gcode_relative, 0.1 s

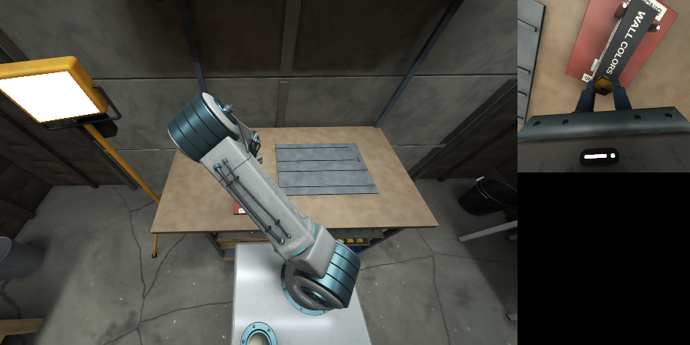R 491 178 98, 0 0 -100, -52 86 1, 27. Base. Camera -3 148 795, 59 -2 -81, -3 -100 0

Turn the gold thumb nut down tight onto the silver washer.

G91 G1 X0.0 Y0.0 Z0.0 A0.0 B0.0 C0.0 S0.4
